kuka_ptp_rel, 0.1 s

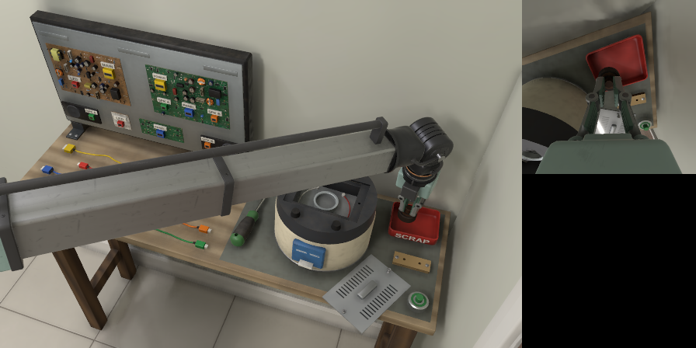R joints 46 82 289 290 5 -75 -35, 794 -746 78, 14 -3 -99, -21 -98 0, 13. Torso joints 707. Base. Camera -15 -709 986, 63 25 -73, 37 -93 0

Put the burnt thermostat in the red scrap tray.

PTP_REL {A1 0.01, A2 -0.33, A3 0.7, A4 0.7, A5 0.01, A6 0.31, A7 -0.03}
GRIP(0.3)
